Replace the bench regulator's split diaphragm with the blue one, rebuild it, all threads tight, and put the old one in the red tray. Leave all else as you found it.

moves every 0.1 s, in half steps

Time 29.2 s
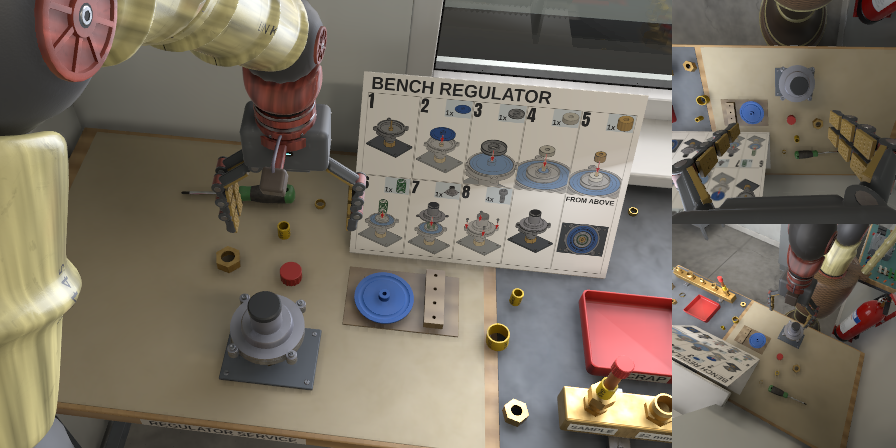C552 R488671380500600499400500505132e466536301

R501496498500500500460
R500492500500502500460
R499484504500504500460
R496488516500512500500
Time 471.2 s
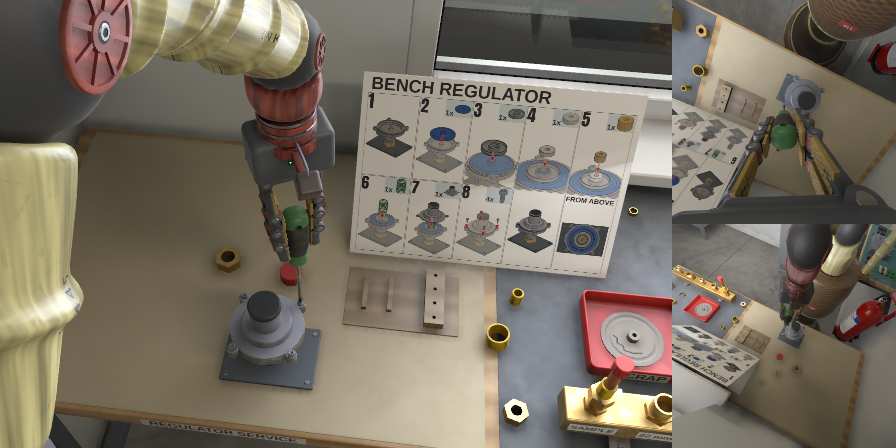C552 R488675378502600495411500455030e466539303

R501502498500374500500
R501502498499374498500
R501500498500376500500
R499502496501376498500
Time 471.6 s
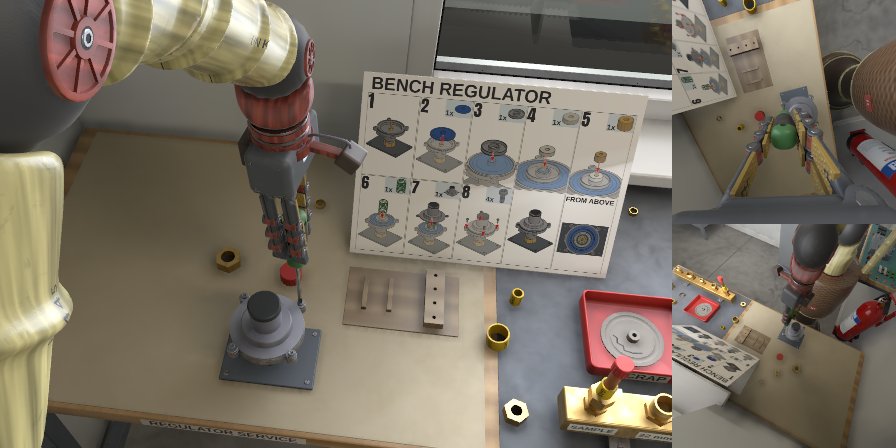C552 R488675378506600498479499402030e466539301

R501502498500396500500
R501502498500442500500
hold
hold
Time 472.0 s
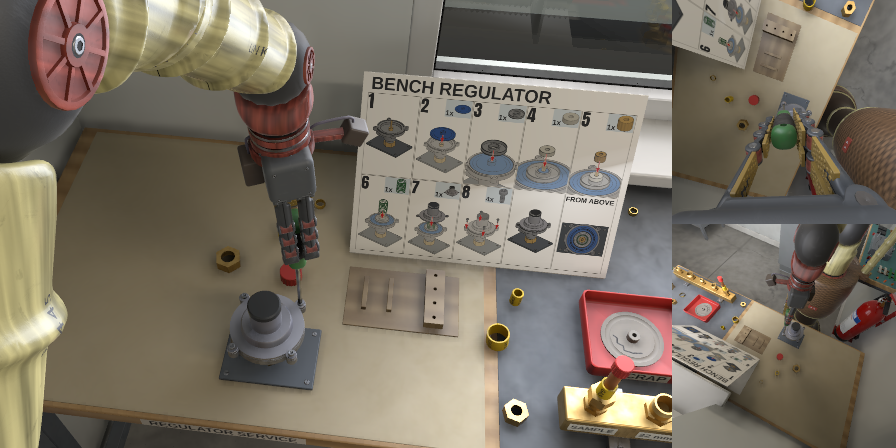C552 R489675378506600501527499404030e465538300

R499500498500550500500
R499500498500600500500
R499500498500626500500
R501500498501628502500
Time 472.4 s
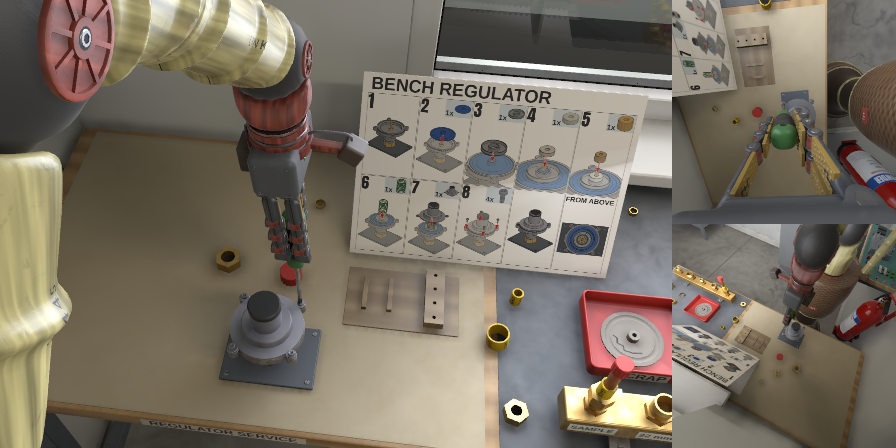C552 R488675378506600497473499404030e466539302

R501500498502628501500
R501500498502628501500
R501500498500630500500
R501500498500630500500
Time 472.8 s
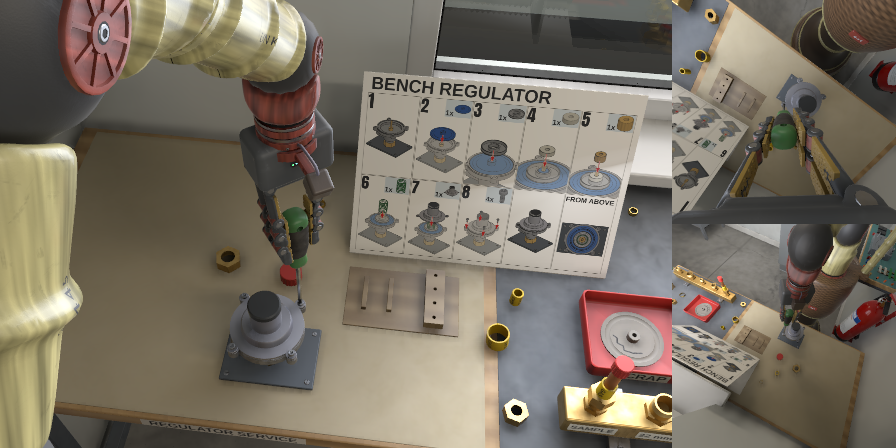C552 R488675378502600494408500460030e467540304

R501500498500630500500
R501500498502630499500
R503500495502630499500
R503500497502626499500
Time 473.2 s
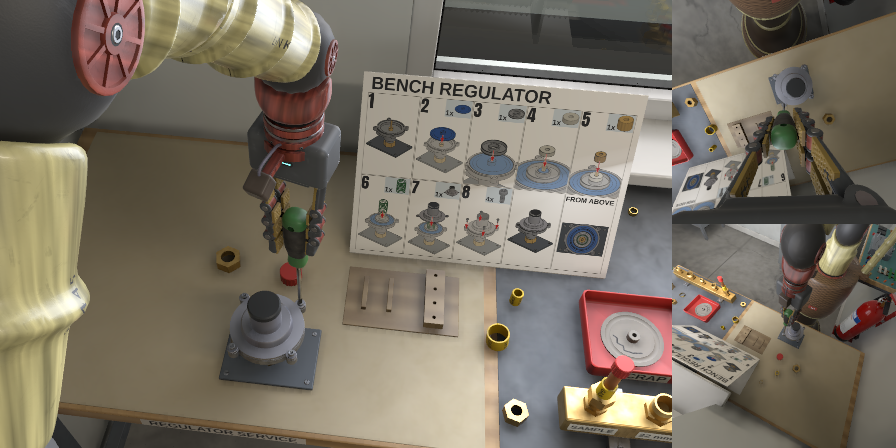C552 R488675378497600495411500546030e468540304

R501500498500600500500
R499496498500468500500
hold
hold
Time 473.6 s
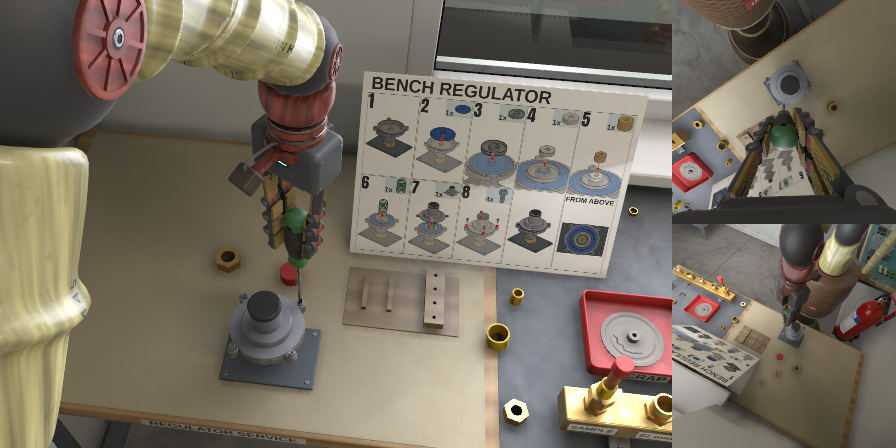C552 R489675378496600495416500554030e468540303

R501496498
hold
R501492498500498500500
R501482498
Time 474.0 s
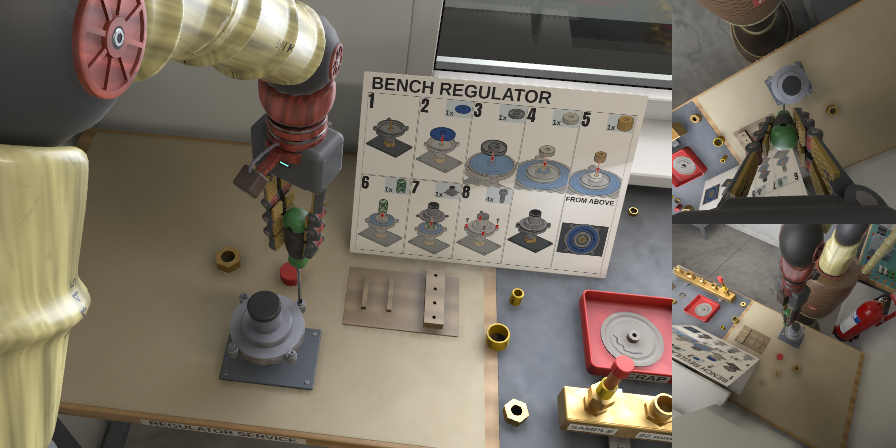C552 R489675378496600495415499552030e468540303

R501472498
R501470498500498500500
R503468497500480500500
R507490489500440500500
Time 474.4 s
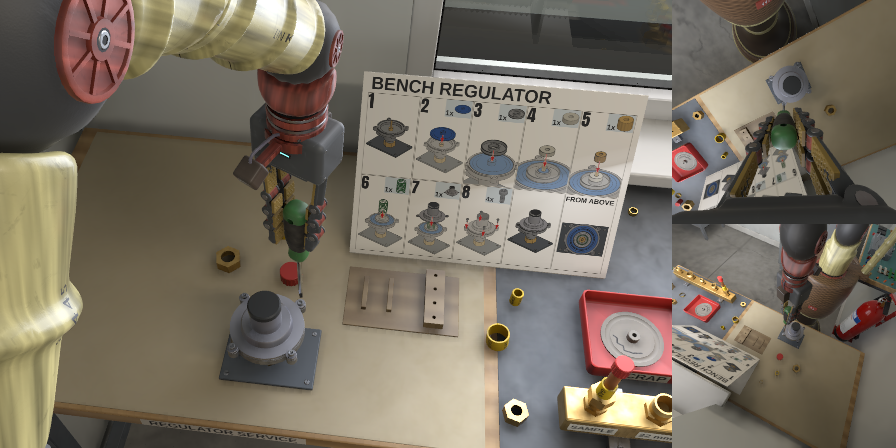C552 R489671378497600496412499547030e467538301

R514500483499406498500
R520502469499390498500
R519498453500386500500
R510496435500386500500
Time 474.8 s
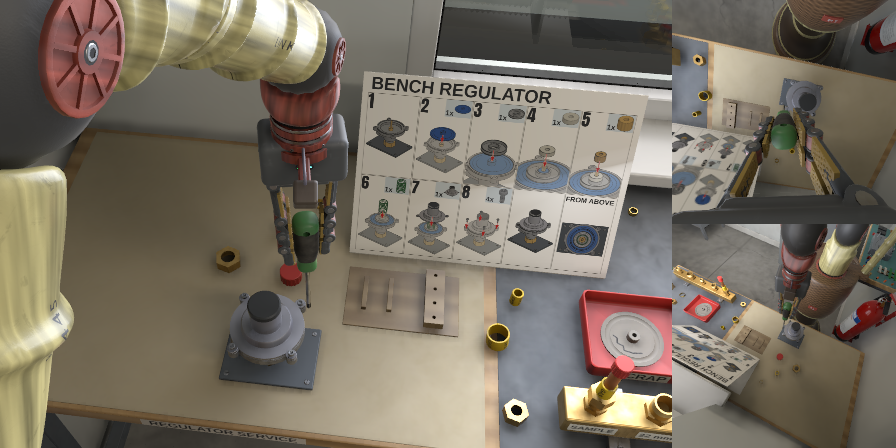C552 R492672373500600494403499477030e467538297

R494496425501386498500
R473498423499386498500
R452496431499386498500
R434496447499386498500
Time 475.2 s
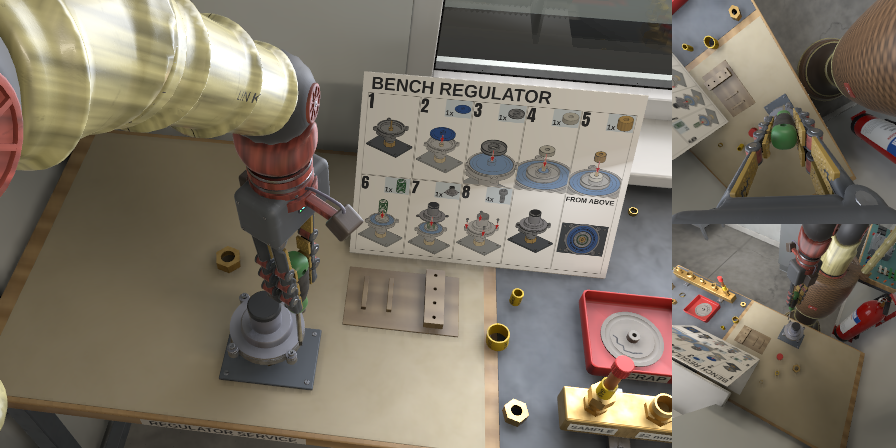C552 R488672358505600497449500414030e462535283

R425496464498384501500
R423498485498384501500
R426498505499386502500
R439498518499388502500
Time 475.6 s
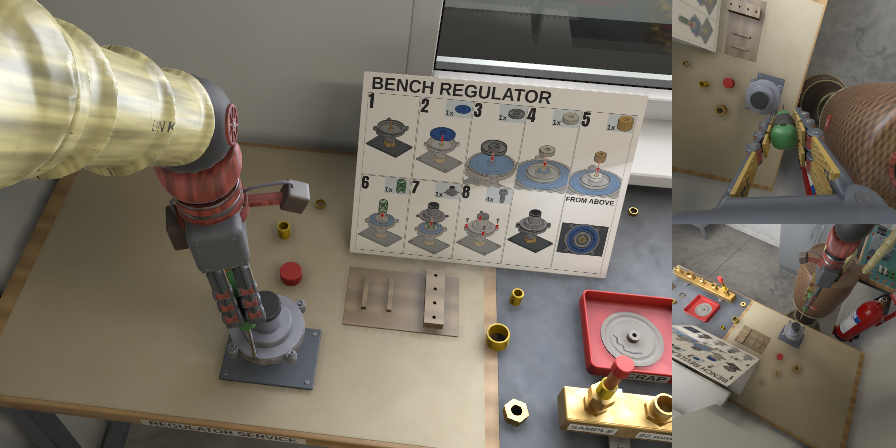C552 R472672354507600501528499404030e458534275

R455494524501386502500
R471494521501386502500
R485496513501402502500
R495496506501444502500
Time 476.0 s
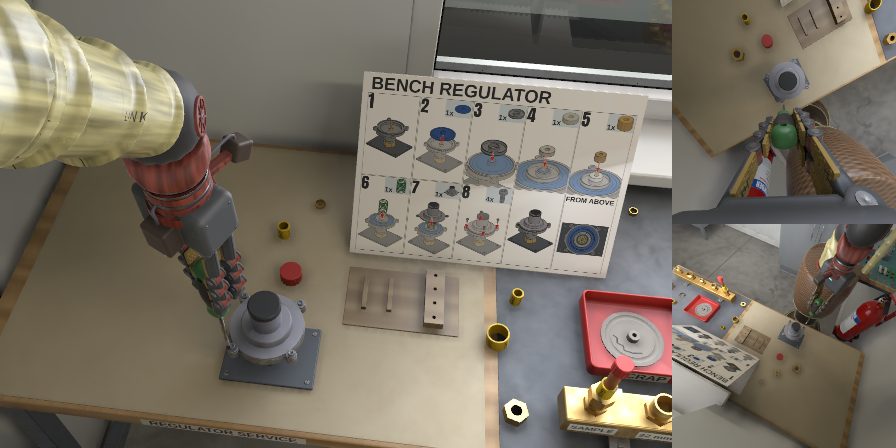C552 R465671358504600504587499451030e458533276

hold
hold
hold
hold
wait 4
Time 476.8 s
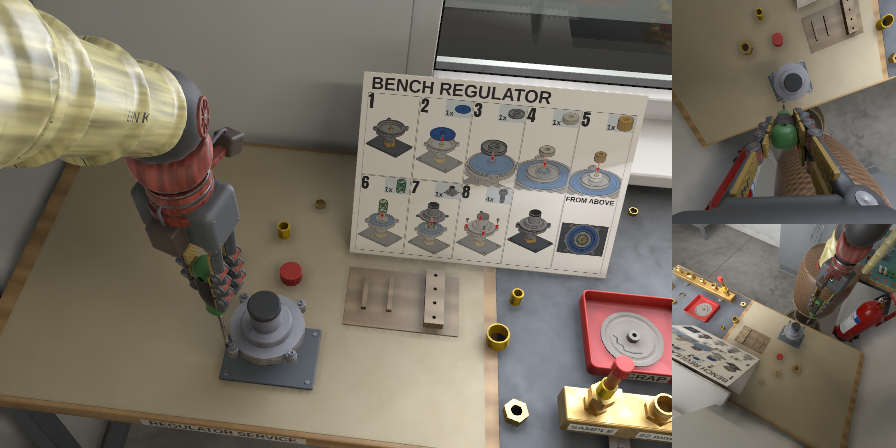C552 R465671358503600505591500458030e458533276

R506504505
R509508510500502500500
R509508508
R505504503
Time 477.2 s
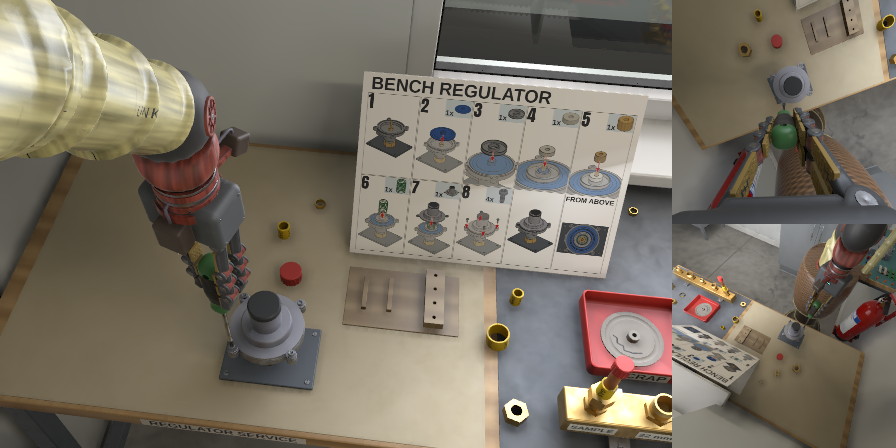C552 R466673360503600504591499457030e458534279

R501504498502500499500
R501506496
hold
hold
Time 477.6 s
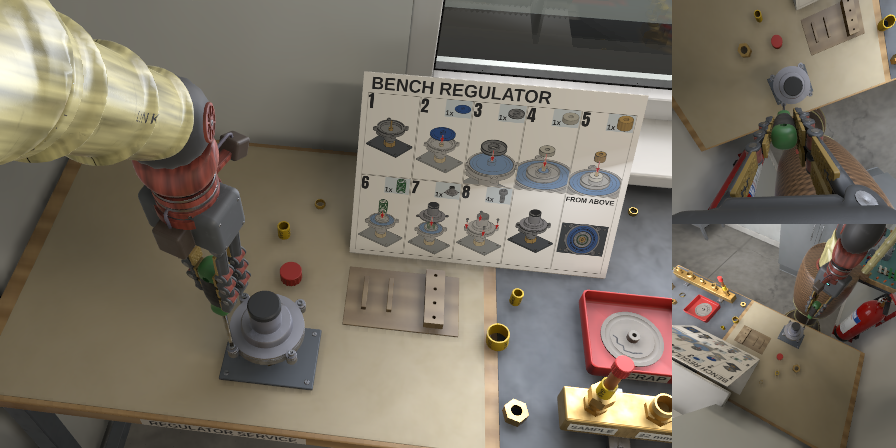C552 R466674360503600505590500457030e458534280

R501500498500546500500
R501502498500592500500
R501500498500616500500
R501500498501618502500
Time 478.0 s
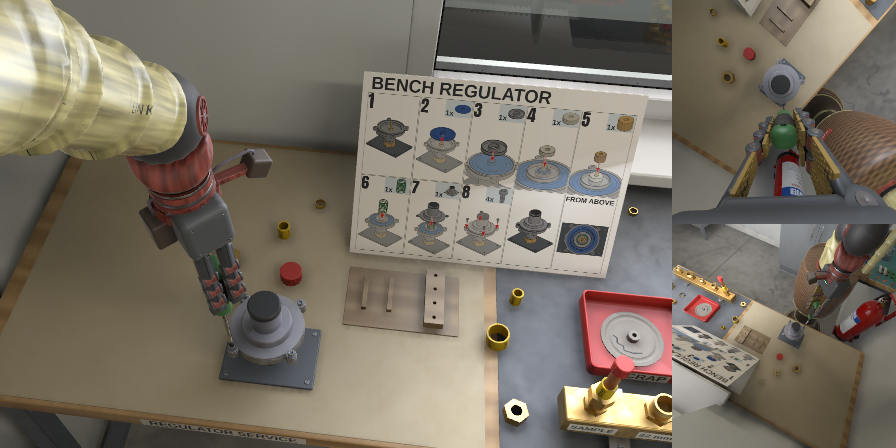C552 R466674360506600503549500413030e458534281

R503500497501620502500
R504500499501622502500
R504500499501622502500
R502500499501622502500
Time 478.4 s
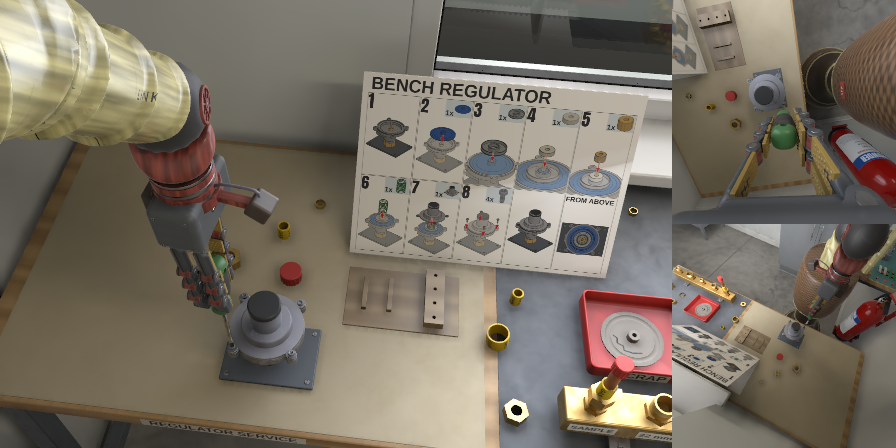C552 R466674360505600498466499406030e458535284

R501500498501620502500
R501500498502620499500
R501500498502622499500
R504500499501622502500
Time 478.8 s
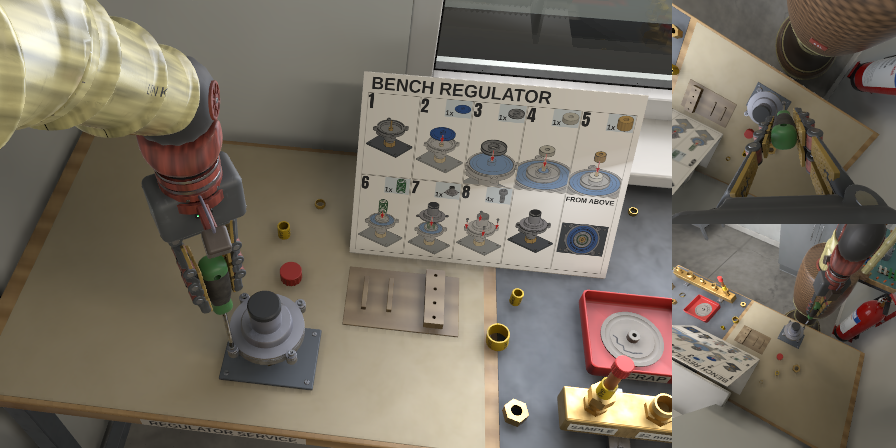C552 R466674360502600495407500464030e459535286

R504500499501622502500
R504500499502622501500
R501500498502622499500
R503500497502622499500
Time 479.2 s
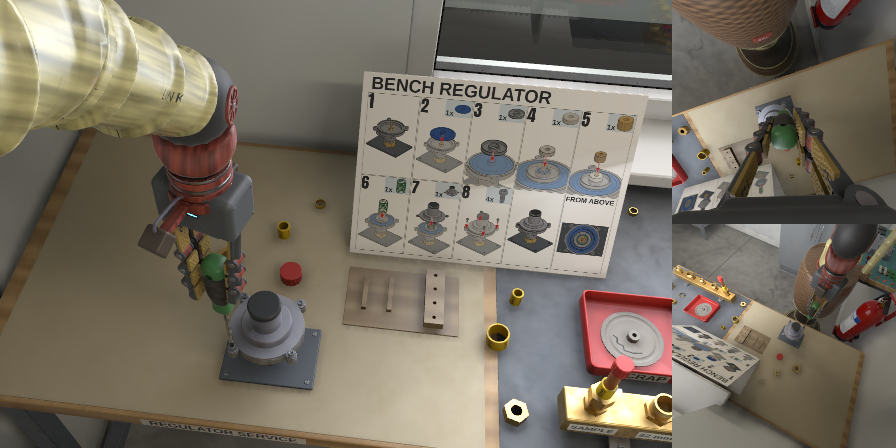C552 R466674360497600495412499547030e459535286

R503500497500622500500
R503500497500620500500
R503500497500620500500
R503500497500622500500
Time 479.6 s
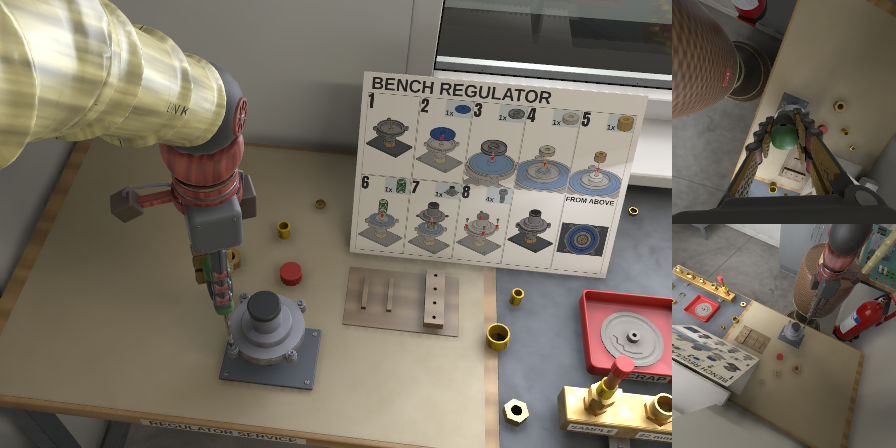C552 R466675360494600499478499598030e460535284

R503500497500622500500
R501500498499622498500
R501500498499622498500
R501500498500622500500
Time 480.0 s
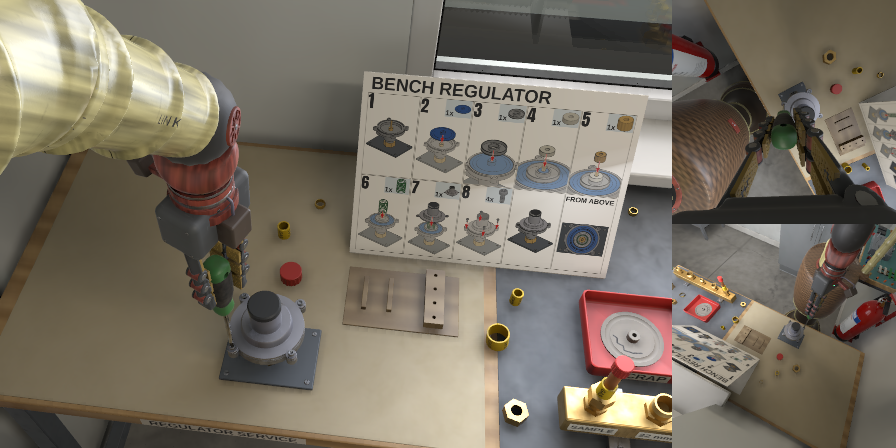C552 R466675360496600504560499580030e459534282

R503500497500618500500
R503500497500614500500
R501496498500580500500
R501492498
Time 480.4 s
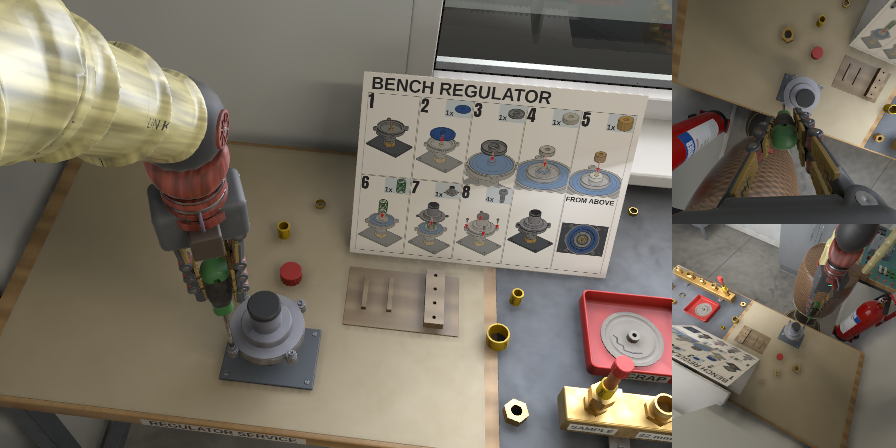C552 R466675360499600506597499526030e459534280

R503492497499470498500
R503492497499420498500
R503496497500392500500
R502496499500384500500
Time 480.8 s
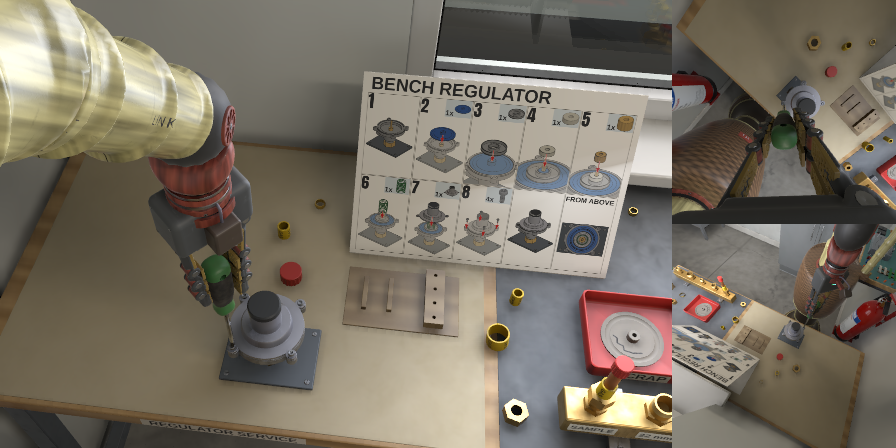C552 R466674360497600504568499573030e459534280

R502498499500380500500
R502496499501376498500
R501496498502374499500
R501496496500374500500
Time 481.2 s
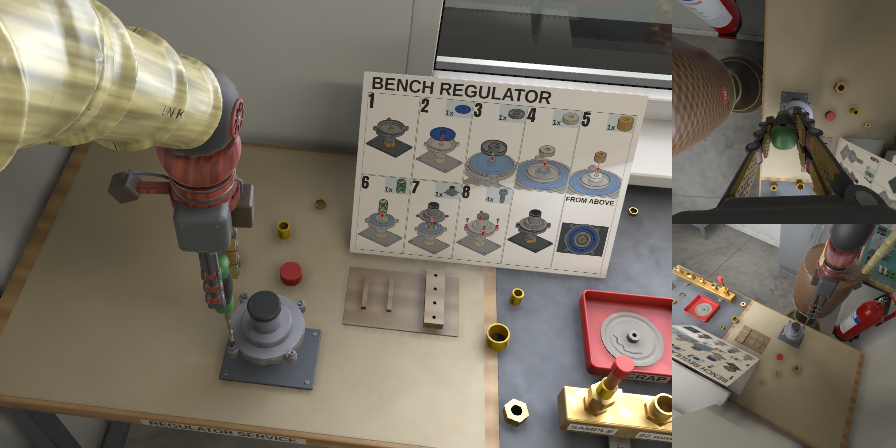C552 R466674360495600500487499599030e459534282

R501498498499376498500
R502498499499374498500
R502498499499374498500
R501498498500374500500
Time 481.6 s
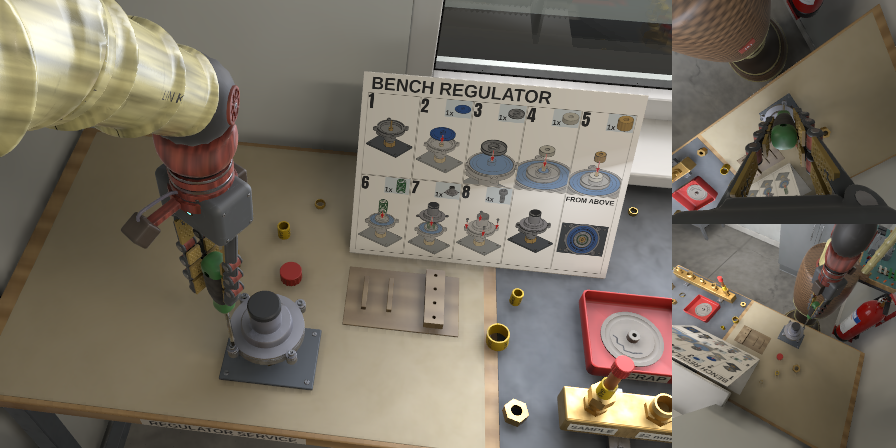C552 R466674360497600496415500553030e459535285

R501496496500374500500
R501496498502374499500
R501496498502376499500
R499498498499376498500
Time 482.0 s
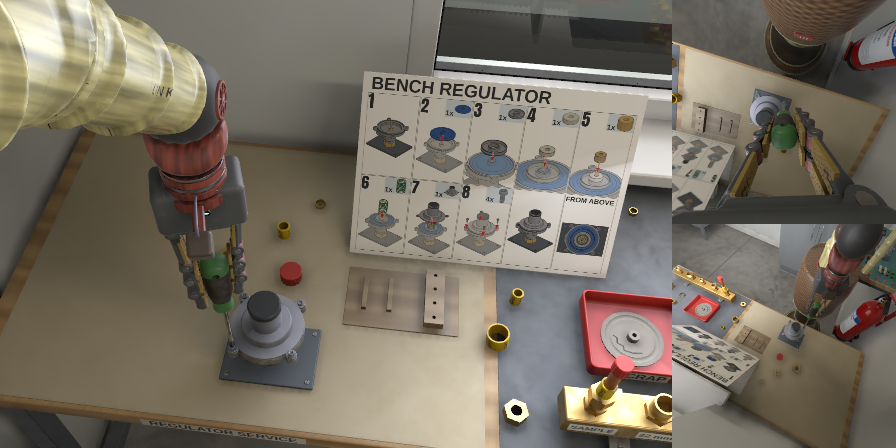C552 R466674360501600495406500467030e459535285

R499498498499374498500
R501500498500374500500
R503502497500374500500
R503502497502374499500
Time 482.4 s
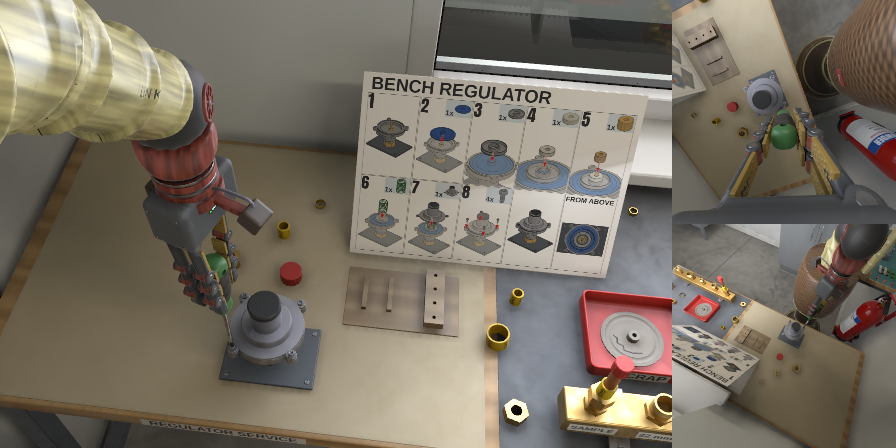C552 R466674360505600498467500406030e458535285

R501502498501374498500
R501502498501374498500
R501502498499402498500
R503502497500448500500
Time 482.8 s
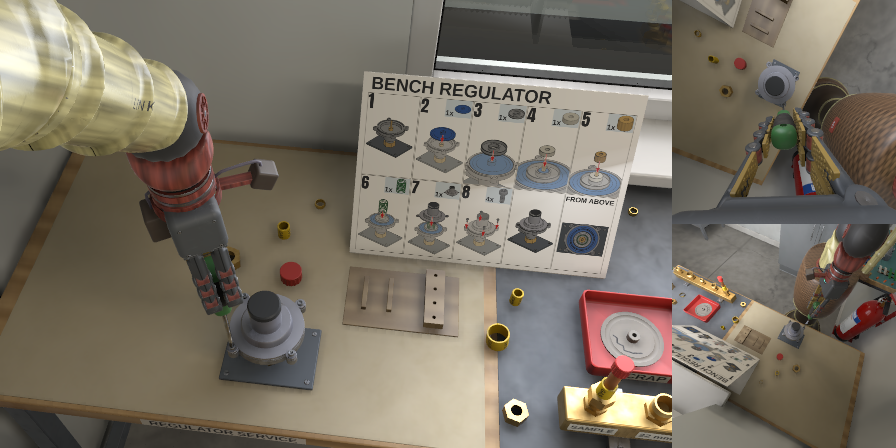C552 R466675360505600502541500409030e458534282

hold
R501500498
R501500498
R501500498500528500500
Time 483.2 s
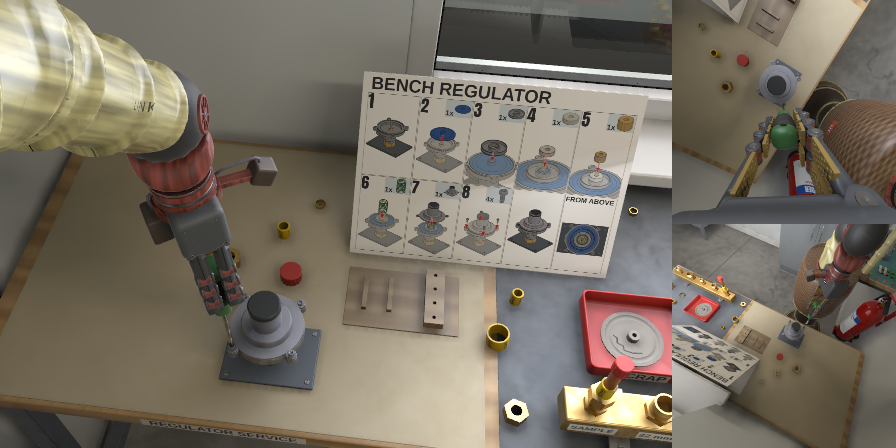C552 R466675360505600502543500410030e458534282

R501500498500576500500
R501500498501612502500
R502500499501626502500
R504500499501628502500
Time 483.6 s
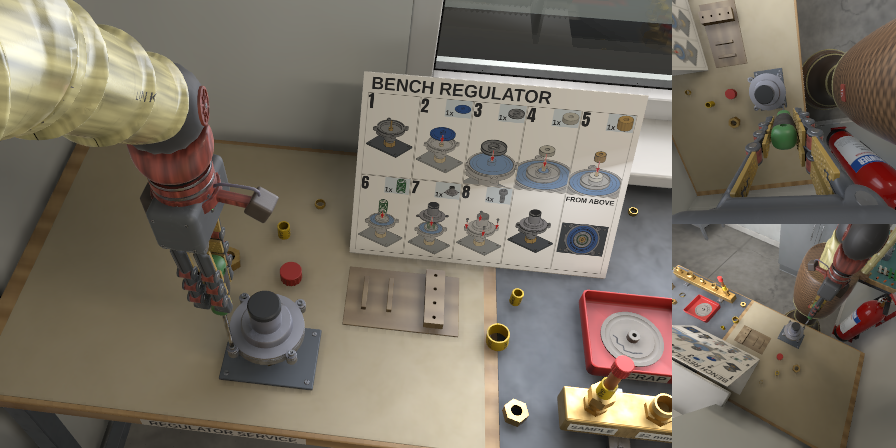C552 R466675360505600498469500405030e458535284

R504500499501630502500
R503500497502630501500
R501500498502628499500
R501500498502628499500
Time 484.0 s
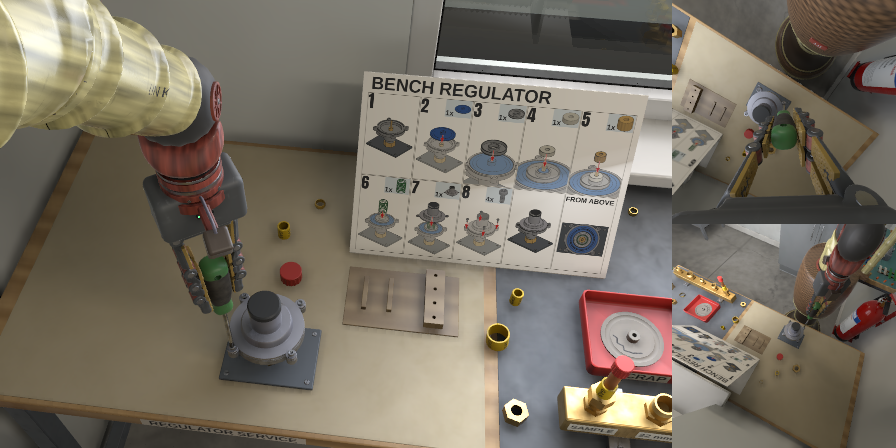C552 R466675360502600495407500464030e459535286

R504500499501630502500
R504500499501630502500
R504500499500628500500
R503500497500628500500
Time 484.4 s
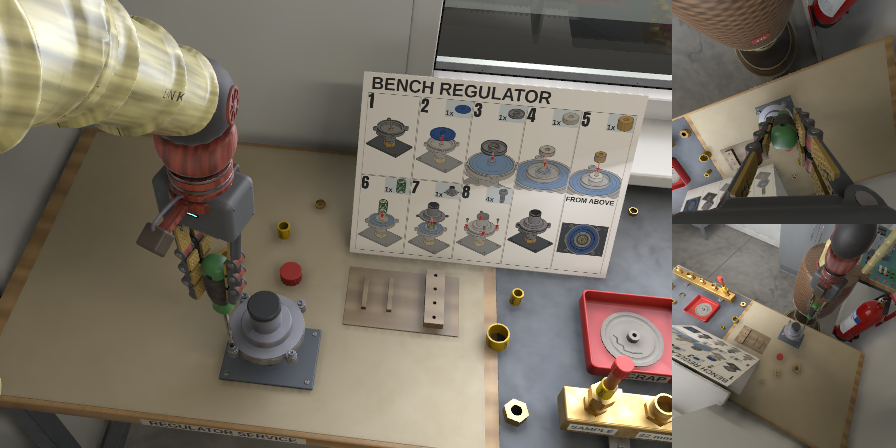C552 R466675360496600495414499550030e460535287

R503500497502628499500
R503500497502630499500
R501500498500630500500
R503500497500628500500
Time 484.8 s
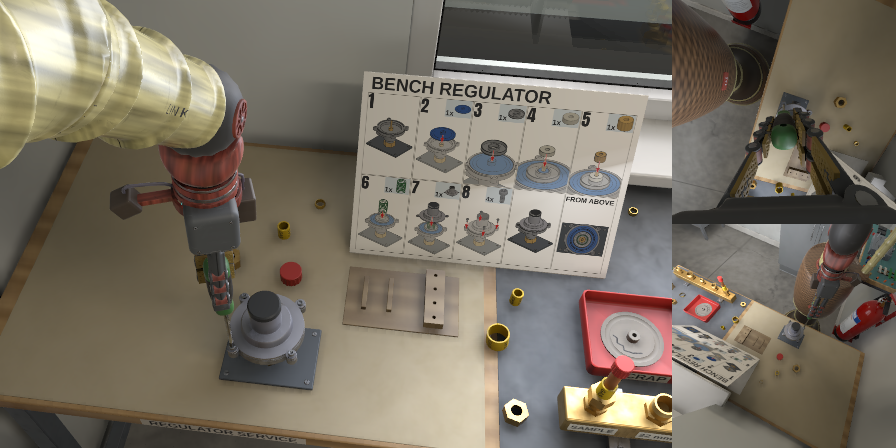C552 R466675360494600500485499599030e460535284

R503500497500628500500
R503500497500628500500
R501500498500626500500
R501500498500624500500
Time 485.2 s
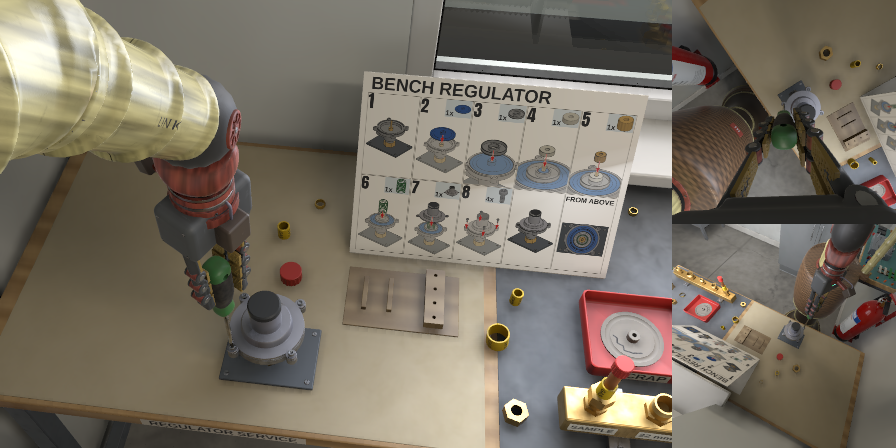C552 R466675360496600505566499575030e459534281

R501500498500622500500
R503498497500604500500
R503494497500562500500
R503490497500506500500
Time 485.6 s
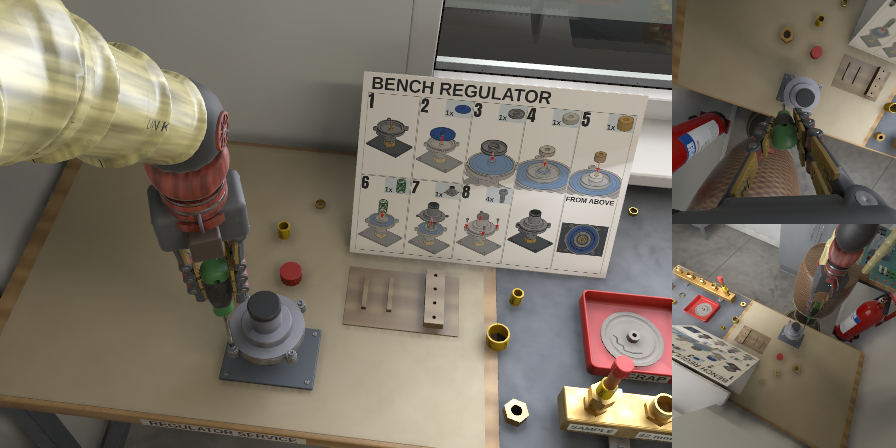C552 R466675360499600506596499526030e459534280

R504490499499444498500
R502494499499400498500
R501498498500382500500
R501498498500380500500
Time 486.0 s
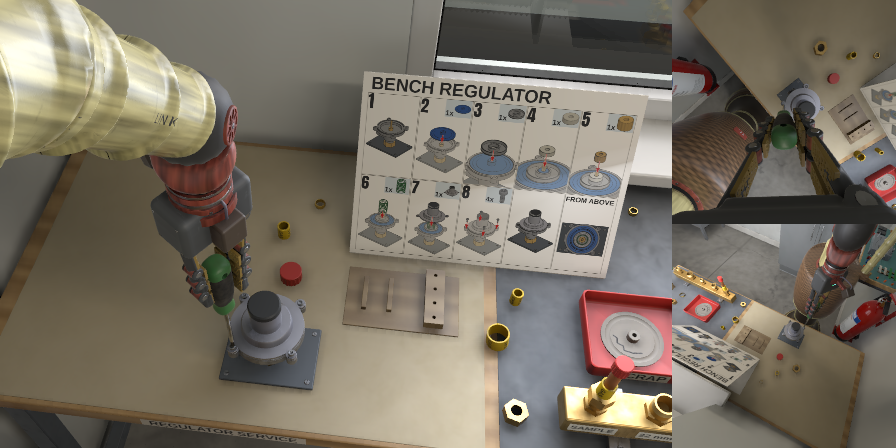C552 R466674360496600504558499581030e459534281

R501496498500378500500
R502496499499376498500
R501498498499374498500
R501498498500374500500
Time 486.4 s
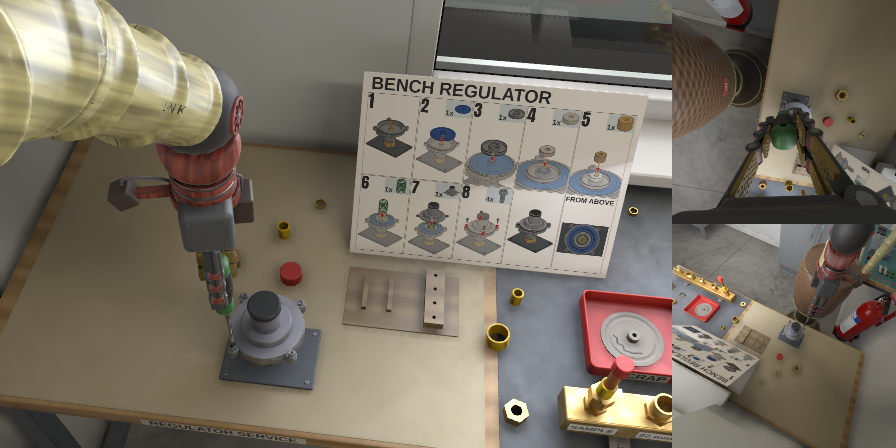C552 R466674360495600499474500597030e459534284

R501496498500374500500
R502496499502376499500
R501498498502374499500
R501498498500374500500
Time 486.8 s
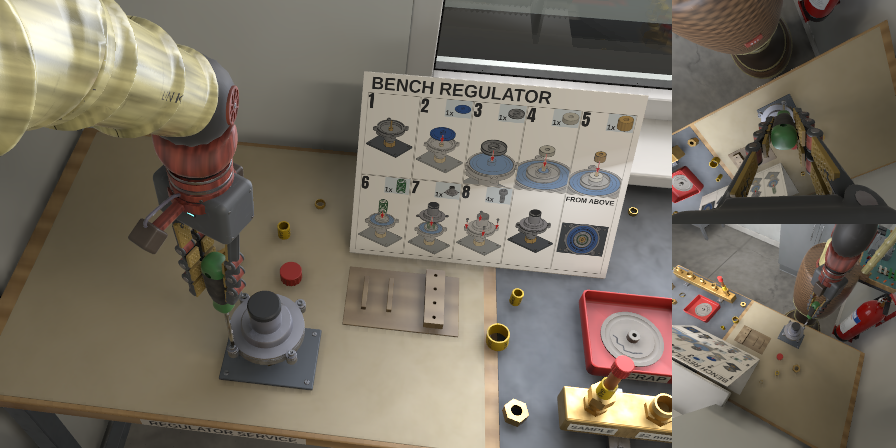C552 R466674360497600496409499540030e459535285

R501498498499374498500
R499496498499376498500
R499496498501374498500
R501496498502374499500
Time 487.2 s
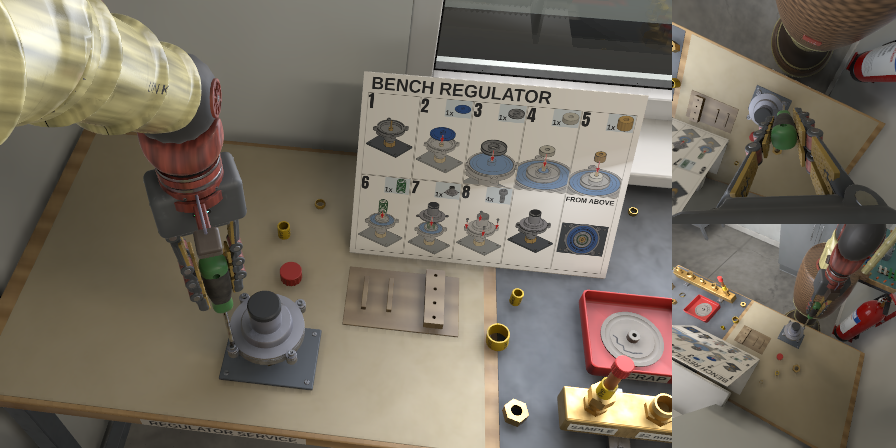C552 R466674360503600495411500454030e459535286

R501500498500374500500
R501502498500376500500
R501502498499374498500
R501500498501374498500
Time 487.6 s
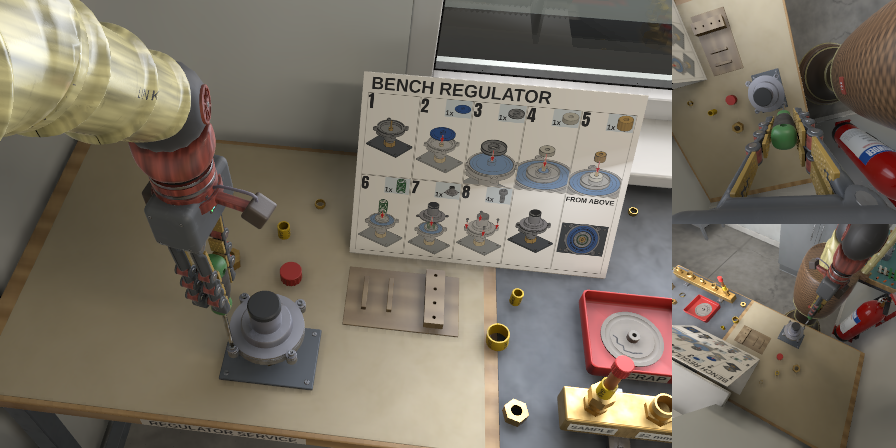C552 R466674360506600499480500402030e458535284

R503500497501374498500
R503502497500386500500
R504502499500430500500
R502500499500472500500
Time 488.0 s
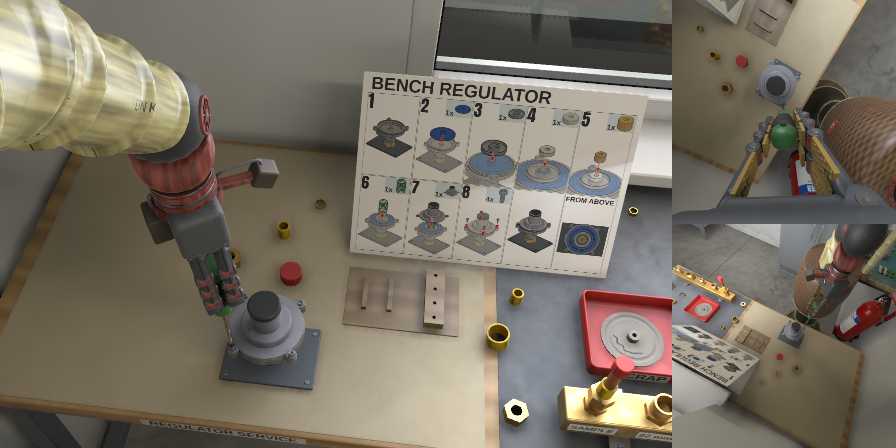C552 R466675360505600502543500410030e458534282

hold
hold
R501500498500552500500
R501500498500602500500
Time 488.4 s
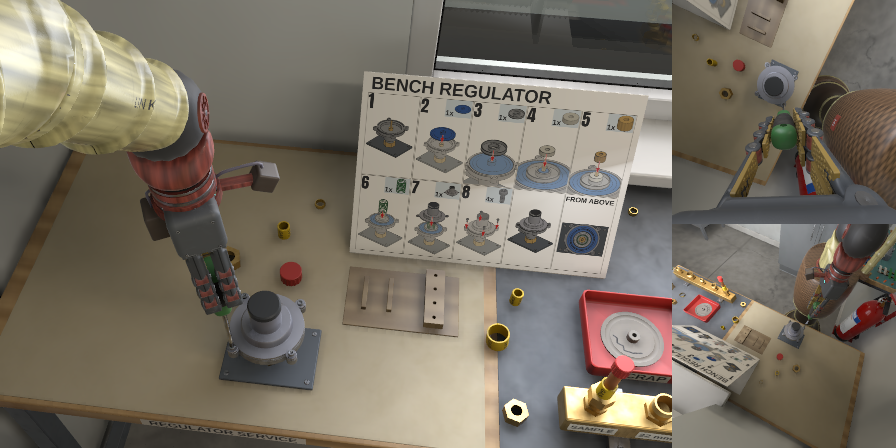C552 R466675360506600501523500403030e458534283

R501500498500626500500
R503500497501626502500
R503500497501628502500
R503500497501628502500
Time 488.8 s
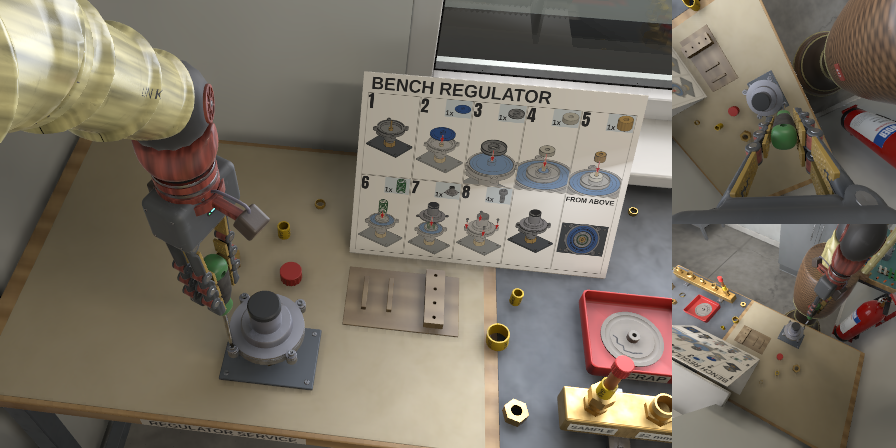C552 R466675360504600496439499421030e458535285

R501500498500628500500
R501500498500628500500
R503500497500628500500
R503500497500628500500
